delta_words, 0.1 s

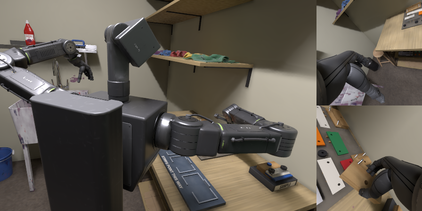R 440 444 851, 1 100 0, 72 -1 69, 41, tips 12 11 105, 20 65 105, 5 65 105, -9 35 47, -18 35 43. L -405 184 962, 0 100 0, -37 0 -93, 81, tips 13 10 103, 18 -89 104, 3 -90 105, -11 -90 102, -24 -88 86. Base. Camera 559, 2 31 95, 100 -6 0

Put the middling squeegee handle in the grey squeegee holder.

R left 39 near 18 ccw 22 close 15t501520497i499490498m500490497r500500500l501499501 L right 0 B500500500
